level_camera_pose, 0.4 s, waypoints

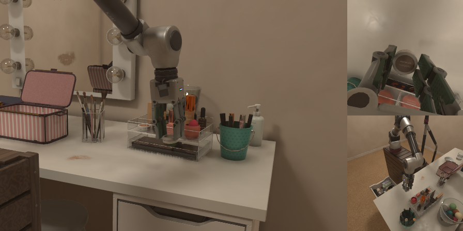R 1 239 914, 11 99 -1, -91 10 40, 41. Camera 346, 1 21 98, 100 -5 0
R500560478511599499409510540041

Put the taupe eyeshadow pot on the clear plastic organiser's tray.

R473551502519598495410520540035
